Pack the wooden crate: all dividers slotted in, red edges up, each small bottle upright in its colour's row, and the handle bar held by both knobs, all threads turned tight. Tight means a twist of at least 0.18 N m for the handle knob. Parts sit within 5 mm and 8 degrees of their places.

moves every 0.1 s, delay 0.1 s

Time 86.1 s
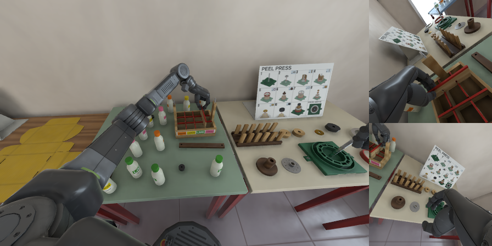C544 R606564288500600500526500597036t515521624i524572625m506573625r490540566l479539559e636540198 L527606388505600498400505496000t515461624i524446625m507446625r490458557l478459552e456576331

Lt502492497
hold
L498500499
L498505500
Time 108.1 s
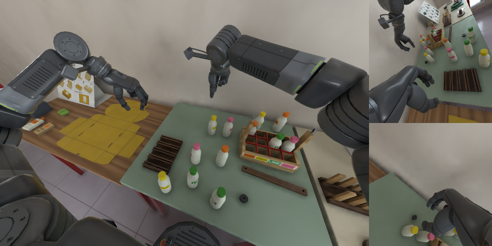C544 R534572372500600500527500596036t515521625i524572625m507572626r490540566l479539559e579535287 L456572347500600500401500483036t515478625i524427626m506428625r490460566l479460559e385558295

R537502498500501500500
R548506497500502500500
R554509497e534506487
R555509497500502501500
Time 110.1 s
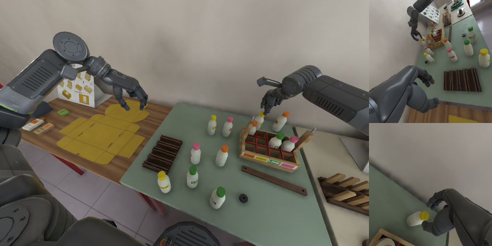C544 R601597371500600500533500594036t515521625i524572625m507572626r490540566l479539559e614551271 L455572347500600500401500483036t515478625i524427626m506428625r490460566l479460559e385558295

R501511499t500504500i500498500m500497500 L512500477500509500500
R501514499t500506500i500495500m500494500 L519504465500513500500
R501512498t500506500 L525508456500516500500
R501507499t500505500i500495500m500494500 L528510450500518500500
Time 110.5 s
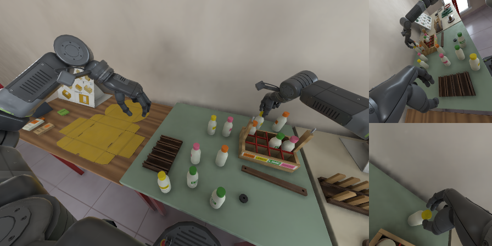C544 R601602371500600500533500594026t516526625i524568625m507567626r490540566l479539559e614554271 L462574334500600500400500500036t515478625i524427626m506428625r490460566l479460559e384558294

Rt499505500i500495500m500494500 L527510449500518500500
Rt499505500i500495500m500494500 L527510450500518500500
Rt500500499i500495500m500499499 L528511450499518499500
Rt500504499i499499500m500498499 L528512450499519499500
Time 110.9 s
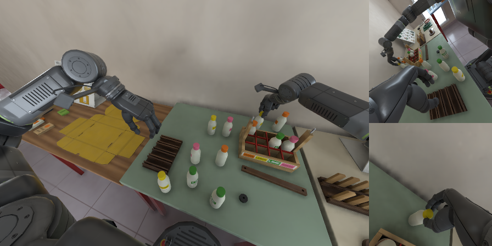C544 R601603371500600500533500594019t515529625i524564626m507563626r490540566l479539559e614554271 L472578316499600501403499522036t515478625i524427626m506428625r490460566l479460559e384558295

Rt501509497i499498499m500496498r500500499l500501499 L527514451500519500500
Rt501514496i499497498m500494498r500500497l501500497 L523523458500518500500e514508518
R501500498t501510498m499495499l501500497 L519532466499517500500e512510515
Rm499495498r500500497l501500497 L511534479499513499500
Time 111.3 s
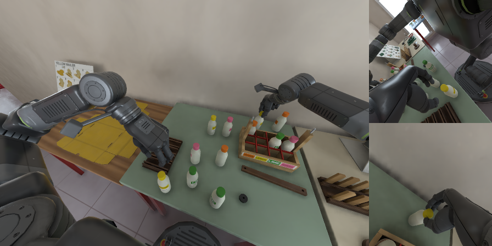C544 R601603371500600500533500594018t515530624i524564625m507563625r490540564l479539557e614554271 L482587298499600501412499547036t515478625i524427626m506428625r490460566l479460559e390561302

R500498498r500500497 L505527489500509499500
R499488498t501510497i499496499r500500497l500500498 L501515496
R499476496r500500497l500500498e501486498 L501505498
R497462489t501511497i499495499m500495498l500501498e504478495 L500500499500500500500
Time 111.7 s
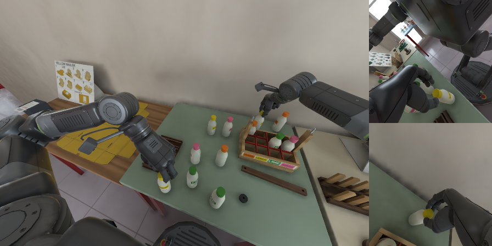C544 R601601371500600500533500594018t515530624i524564625m506562625r490540560l479539554e614554271 L484597294500600500418500557036t515478625i524427626m506428625r490460566l479460559e392565304

R495456481m500494498r500501497l500501498
R492458471t501512497i499494499
R490465464l500501499
R488477459t500512497r499501499l500501499
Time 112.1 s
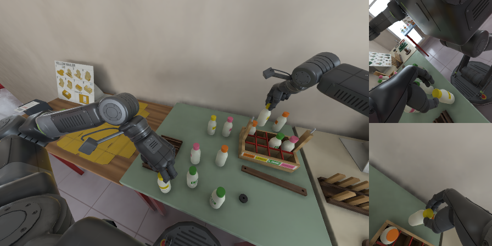C544 R598584362500600501534499594018t515530624i523564625m506562626r490541557l479540552e618545266 L484597294500600500418500557036t515478625i524427626m506428625r490460566l479460559e392565304

R488490460
R492506472e512499483
R496515486r500502499l500501499
R498513496
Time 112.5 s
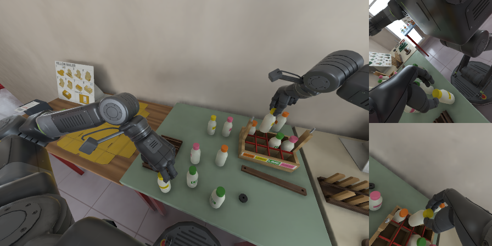C543 R594584349500600501533499594018t515530624i523564626m506562626r490542556l478542551e625543257 L484597294500600500418500557036t515478625i524427626m506428625r490460566l479460559e392565304

hold
R500499499499500500500
hold
hold
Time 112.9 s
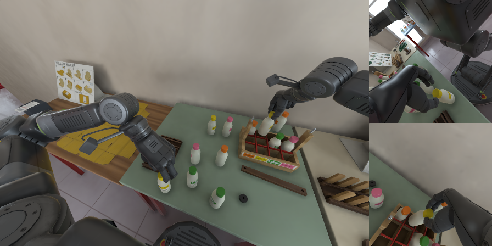C544 R594585348500600500533500594018t515530624i523564626m506562626r490543556l478542551e625544256 L484597294500600500418500557036t515478625i524427626m506428625r490460566l479460559e392565304

R500501498501500501500 L500505500
R500504498502500502500 L500511500t500496500i500504500m500503500
R500509498502500501500 L500514500t500494500i500506500m500505500
R500514499502500501500 L500512499t500494500i500506500m500505500
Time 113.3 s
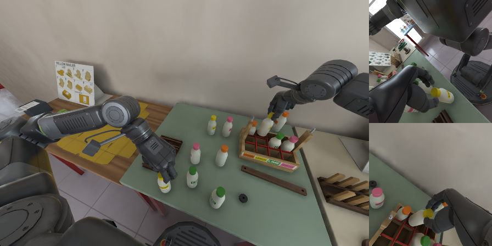C544 R594587348499600501533499594018t515530624i523564626m506562626r490543556l478542551e626546255 L484601295500600500418500557029t515475625i524431626m506430625r490460566l479460559e391566304

R500523499 L500507499t500494500i500506500m500505500
R500529499 Lt500495500i500506500m500505500
R500528498 L500500499t500495500i500506500m500505500
R500521498t501509498i500495499m500495498 Lt500500499i500501499m500505500
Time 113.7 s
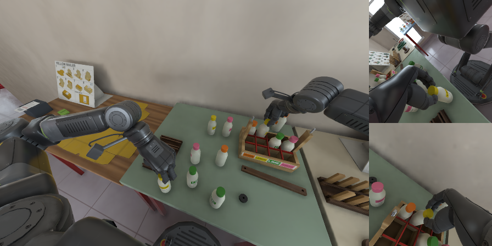C544 R594598348498600502534499594018t515530624i523564626m506562626r490543556l478542551e627551255 L484603295500600500418500557019t515471625i524437626m506436626r490460566l479460559e391567303

R500511499t500503499i500498499m500498499 Lm500503500
Rt500499500i500501500m500501500 L500500499t501491498i499505499m500501499
Rt500499500i499502500m500502500 Lt501486497i499507499m500502498r500500497l500500498
R501498499t500499500i500503500m500502500
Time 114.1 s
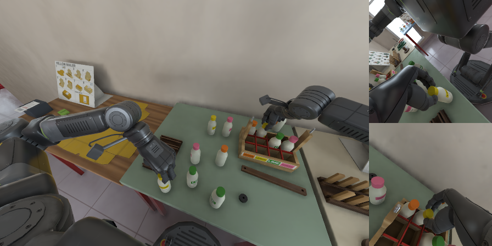C544 R594601348498600502534498594020t514529625i524565626m506563626r490543556l478542551e627553255 L484603295500600500418500557018t515471625i524437626m506437625r490460566l479460559e391567303

R501489499t500498500i500503500m500503500e500491499 Li499507498m500504498r500500497l501500497
R503476499t500495500i500505500m500506500r500499501l500499501 L500498499i499508498r500500497
R508463498500499499500i500503500r500499502l501497503 L500486499r500500497l501499498
R515456496t501499500i500501500m500502500r500498506l500499504 L500472499r500500497l500500498
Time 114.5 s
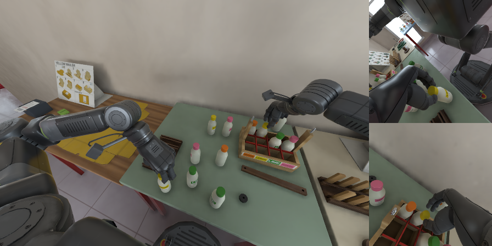C544 R594595348498600502533498594029t514525625i523569626m506568626r490542557l478541551e627549255 L484602295500600500418500557018t514470625i524437626m507437625r490460562l479460556e391567303

R523456494499498500500t501497500i500503500m500503500r500499504l501498504 L502456499501499500500t502488497r500500497l500500498
R530461492499498500500l501499505 L506446499500498500500t502487497m499505499l500500498
R537468491499497499500i500502500r500500502 L512443499500496500500t503486496i498509497m499505498r500499498l500499498e523484524
R539473491499497499500l500501503 L520446499500494500500e531481529
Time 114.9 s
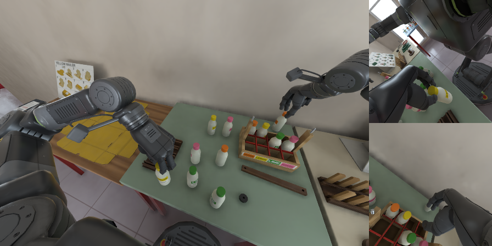C544 R605578346499600501531499595035t515522625i523572626m506572626r490541561l479539557e629544251 L486584295500600500417500555017t514470625i525437626m506437625r491460558l479460553e394563307

R532482492499497499500r500500502l500500502 L532454499500490501500m500505498r499499499l500499499e538478533
R522490494r500500502 L542464500499486501500r499499499l500499499
R511496497500499500500r500500502 L550479500500483500500
Rr500500502 L555491500500481499500
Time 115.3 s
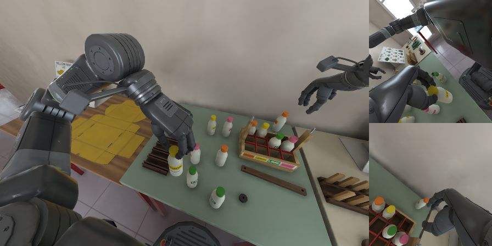C544 R617572343500600500527500596036t515522625i523572626m506572626r490541564l479539559e631542246 L502566295499600500408499538017t515470625i524437626m506438625r490459557l478458551e414553323

L557500502500480499500r500498499
Rr500499501 L555504504500480499500
L555506507501480499500e546483511
L554506510501480499500
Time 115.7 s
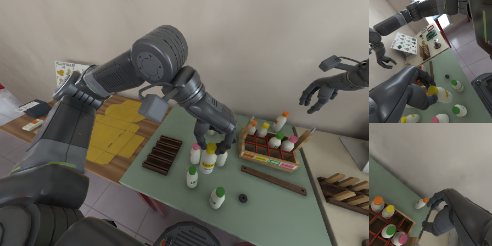C544 R616572343500600500527500596036t515522625i523572626m506572626r490540566l479539560e631542246 L523567296499600499401499514017t515470625i524437626m506438625r490457556l478458551e430547329

L553506514501480499500
R499499499 L552507517501480499500
L551506520501480499500
L550506522501480499500
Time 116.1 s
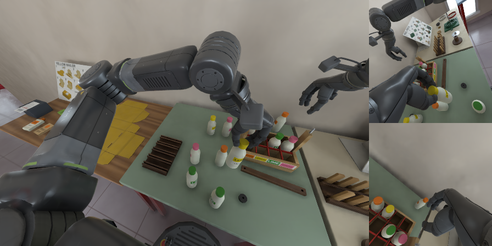C544 R616573343500600500527500596036t515522625i523572626m506572626r490540566l479539560e630542245 L548570304499600500402499483017t515470625i524437626m506438625r490457556l478458551e454541331

L549506525501480499500
L548506527501480499500e542495493
L548506530501479499500e542495490
L547508531501480499500e543497488
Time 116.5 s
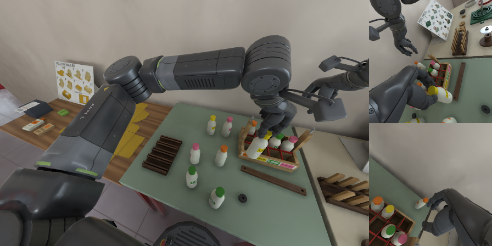C544 R616572343500600500527500596036t515522625i523572626m506572626r490540566l479539560e630542245 L566572313499600500409499459017t515470625i524437626m506438625r490457556l478458551e468538329

L544514530501481499500
L538521527501483499500
L524525518500489499500
L510526509500495499500t502487497i498510497m500504499
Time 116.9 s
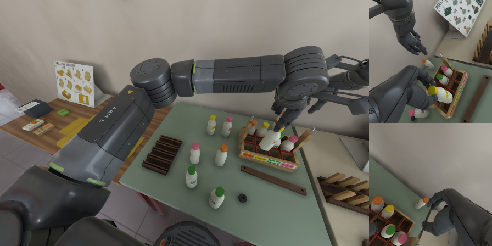C544 R616572343499600500527500596036t515522625i523572626m506572626r490540566l479539560e630542245 L584580324499600499423499436017t515470625i524437626m506438625r490457556l478458551e487540323

L501517504
hold
hold
hold
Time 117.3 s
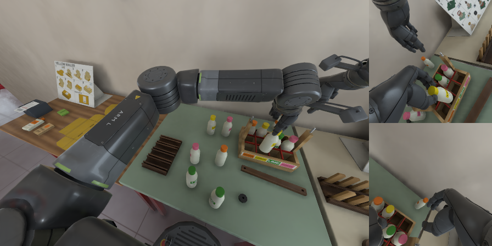C544 R616572343500600500527500596036t515522625i523572626m506572626r490540566l479539560e630542245 L585585325500600500424500435017t515470625i524438626m506438625r490457556l478458551e488543323

hold
L498499499
R498499500
R497499500
R497499500
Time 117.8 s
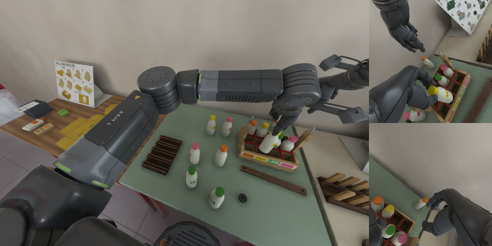C544 R616572343500600500527500596036t515522625i523572626m506572626r490540566l479539560e630542245 L585585325500600500424500436017t515470625i524438626m506438625r490457556l478458551e488543323

hold
hold
L497501501500499500500
L496505502500499499500
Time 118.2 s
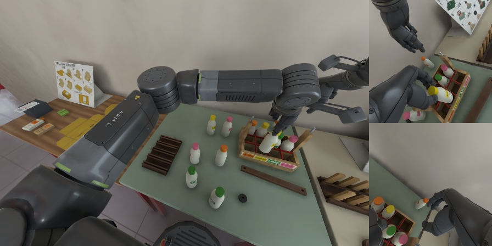C544 R616572343500600500527500596036t515522625i523572626m506572626r490540566l479539560e630542246 L585585326500600500424500435017t515470625i524438626m506438625r490457556l478458551e487543324

L496511502
L497515501
L498522500e501509501
L499528499
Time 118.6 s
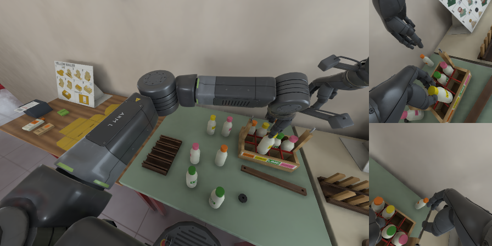C544 R616572343500600500527500596036t515522625i523572626m506572626r490540566l479539560e630542246 L584591326501600500424500435017t515470625i524438626m506438625r490457556l478458551e487546324

L499526499
L499520499t502490498i499508498m500503499
L498509500t501497499i500503499m500501499
L498503499t500501500i500499500m500499500
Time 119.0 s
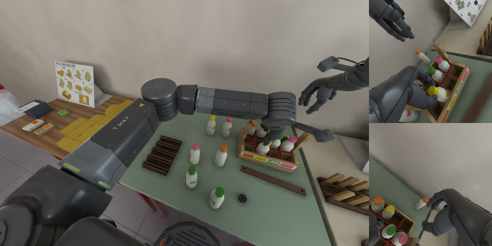C544 R616573344500600500527500596036t515522625i523572626m506572626r490540566l479539560e630542246 L584601326501600500424500435018t515471625i525438626m506438625r490457556l478458551e487552325

Lt500501500i500498500m500498500
L499498499t500501500i499498500m500498500
L498487500t500502500i499498500m500497500
L496474501t500505500i500494500m500495500r500501501l500501501
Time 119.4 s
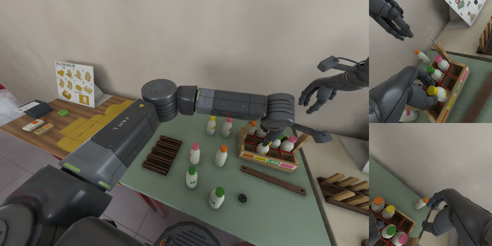C544 R616573344500600500527500596036t515522625i523572626m506572626r490540566l479539560e630542246 L584600326501600500424500435023t515473625i524435626m506435625r490457556l478458551e486551325

L491462503500501500500t500505499m500495500r500500503l500500503
R496498498 L484455506500502500500t500500499i500500499m500499500r500501504l500501504e487475502
R488497495500499500500 L475456511500504500500t500503499i499497499m500496500r500503504l501503504
R477498491500497500500 L467461516500505500500r500502505l501502504
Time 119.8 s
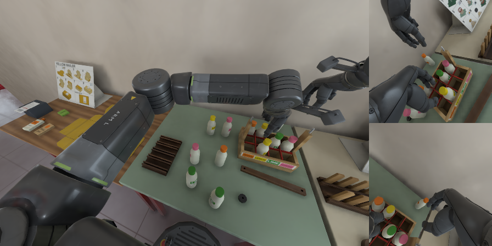C543 R614573343499600500527500596036t515522625i523572626m506572626r490540566l479539560e630542246 L579584329501600500422501437030t515476624i524431625m506431625r490459560l478460555e480543327

R463500485500496500500 L460472519500506500500r500501505l501501504
R453503481500495500500 L456478521500506500500i500499500r500499503
R449504478500494500500e500497498 L453484522500507501500r500500502
R449505478500493500500e499496500 L453487522500507501500
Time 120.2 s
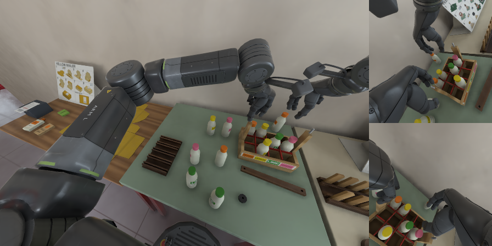C543 R597574336500600501520499598036t515521625i523572626m506572626r490540566l479539560e631542244 L562574338500600500417500444036t514479624i523428625m506427625r490460565l479461559e463541331

R449504478500494500500e497495504 L453488522500507500500e455501503
R449505479499494500500e496497508 L454488522500507500500
R448504479500494500500e493495512 L454488523500507500500
R447505478500493500500e492496514 L456493521500506501500
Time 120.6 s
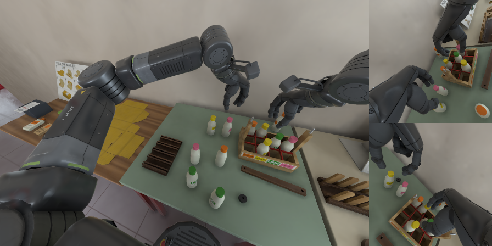C544 R576576327500600501511499599036t515521625i523572626m506572626r490540566l479539560e629540247 L543570348500600500412501453036t514479624i523428625m506427625r490460566l479461559e445542331

R449504478499493500500e490493516 L469503514500504501500
R449505478499494500500 L482512508
R449504478500494501500 L494510503500501500500
R449506478500494501500 L498505500
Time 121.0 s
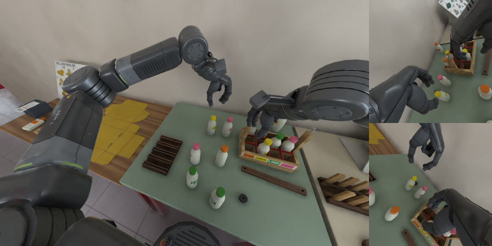C544 R556579318500600501502499600036t515521625i523572626m506572626r490540566l479539560e624537254 L534572352500600500410500457036t514479624i523428625m506427625r490460566l479461559e438545330

R450505478500494500500
R449505478500493500500e473489528
R449505478499493500500
R449505478499494500500
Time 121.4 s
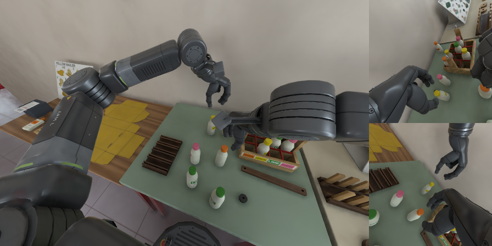C544 R535581309500600501493500600036t515521625i523572626m506572626r490540566l479539560e614533266 L534572352500600500410500457036t514479624i523428625m506427625r490460566l479461559e437545330

R449506478500494500500
R451509479500494501500
R457519481500494501500
R466530484500496500500e467507523
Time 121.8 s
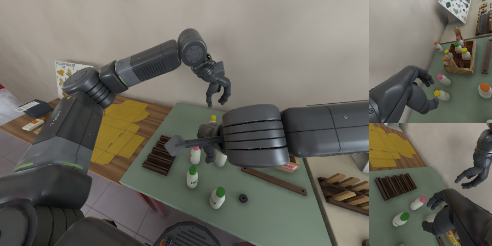C544 R517584302500600500486500599036t515521625i523572626m506572626r490540566l479539560e602531275 L534572352500600500410500457036t514479624i523428625m506427625r490460566l479461559e438545330

R480532490500498500500
R492526495
R499514498500499501500
R501504498
